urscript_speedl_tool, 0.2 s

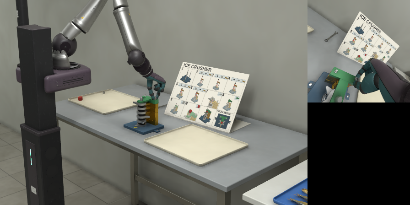R 8 650 2186, 0 100 0, 83 0 56, 2, tips 15 34 125, 16 57 125, 7 45 63, -10 42 57, -22 41 51. Base. Camera 813, 0 30 95, 100 0 0

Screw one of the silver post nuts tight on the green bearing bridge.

speedl(in_tool([0.000, -0.006, 0.002, 0.02, -0.02, 1.88]), a=5)
rq_move(255)
set_thumb([0.000, 0.000, 0.000])
set_index([0.000, 0.000, 0.000])
set_middle([0.000, 0.000, 0.000])
set_ring([0.000, 0.000, 0.000])
set_little([-0.002, 0.005, -0.004])
set_base([0.000, 0.000, 0.00])
